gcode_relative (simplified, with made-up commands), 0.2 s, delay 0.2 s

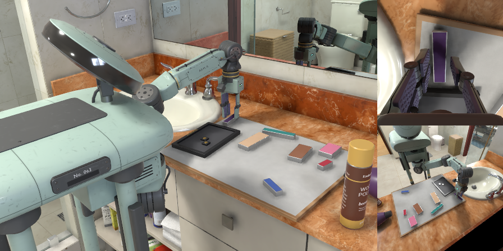R 776 195 49, 0 0 -100, 24 -97 0, 33. Base. Camera -269 -825 673, 57 71 -42, 76 -65 -6

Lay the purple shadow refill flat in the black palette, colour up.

G91 G1 X0.1 Y0.1 Z-1.3 A0.0 B0.0 C0.0 S19.8
